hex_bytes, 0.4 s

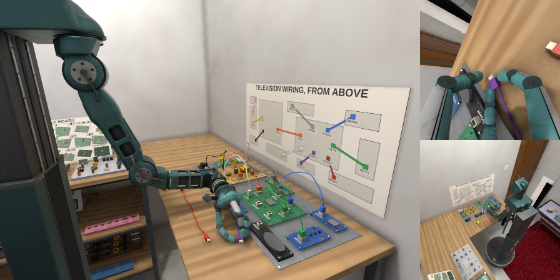R 69 472 564, 27 62 -74, -21 79 58, 29, tips 0 -23 153, 20 12 152, -20 11 152. Base. Camera 1294, -1 28 96, 100 5 0

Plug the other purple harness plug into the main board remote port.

8057FD803800800800E2C8008718007BE7DA7F884B7E0800800800800
